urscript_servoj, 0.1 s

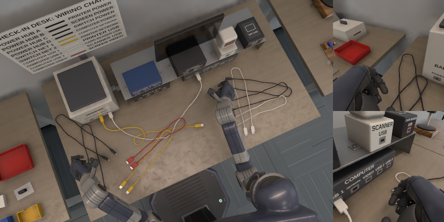R joints 59 11 -55 104 -17 -72 78, 511 -324 809, 45 17 -88, 36 -93 1, 11, tips 18 28 107, 18 66 108, 6 43 74, -10 40 66, -21 39 59. L joints 2 6 23 120 2 -81 36, 456 332 874, 38 -29 -88, -61 -79 0, 13, tips 17 -27 107, 17 -67 108, 7 -43 74, -10 -40 66, -22 -39 59. Torso joints 538. Base. Camera 302 36 1996, 17 -8 -98, -42 -91 0
servoj([1.0273, 0.1848, -0.9657, 1.8177, -0.2971, -1.2559, 1.3548]) # right
rq_move(225) # right
set_thumb([0.018, 0.028, 0.107]) # right
set_index([0.018, 0.066, 0.108]) # right
set_middle([0.006, 0.043, 0.074]) # right
set_ring([-0.010, 0.040, 0.066]) # right
set_little([-0.021, 0.039, 0.059]) # right
servoj([0.0403, 0.0994, 0.4069, 2.1029, 0.0371, -1.4065, 0.6343]) # left
rq_move(220) # left
set_thumb([0.017, -0.027, 0.107]) # left
set_index([0.017, -0.067, 0.108]) # left
set_middle([0.007, -0.043, 0.074]) # left
set_ring([-0.010, -0.040, 0.066]) # left
set_little([-0.022, -0.039, 0.059]) # left
set_torso([0.538])
set_base([0.000, 0.000, 0.0000])

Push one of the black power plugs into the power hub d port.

servoj([1.2390, 0.1696, -0.8908, 1.8140, 0.0839, -1.1231, 0.8099]) # right
set_middle([0.006, 0.043, 0.073]) # right
set_little([-0.022, 0.039, 0.059]) # right
servoj([0.0390, 0.0996, 0.4058, 2.1022, 0.0348, -1.4056, 0.6359]) # left
rq_move(219) # left
set_index([0.017, -0.068, 0.108]) # left
set_middle([0.007, -0.043, 0.075]) # left
set_little([-0.022, -0.039, 0.060]) # left
set_base([0.000, 0.000, 0.0001])
